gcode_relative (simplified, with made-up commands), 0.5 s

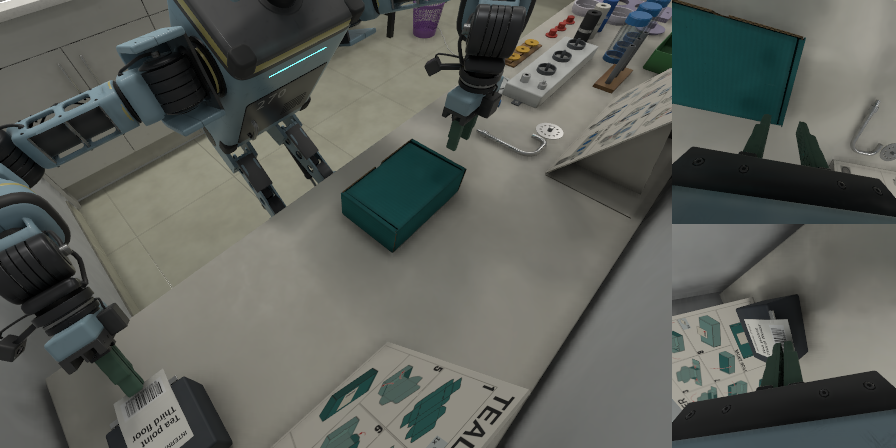R 486 -604 91, 69 -6 -72, -72 6 -69, 3. L 555 107 142, 0 1 -100, 0 100 1, 36. Base. Camera 774 -435 595, -45 38 -81, 70 71 -5

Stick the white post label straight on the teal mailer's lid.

T1 G91 G1 X1.2 Y-0.4 Z12.9 A0.0 B0.0 C0.0 S0.3
T2 G91 G1 X-0.2 Y-0.4 Z-0.1
M100 (base) 0.7 -0.1 0.1
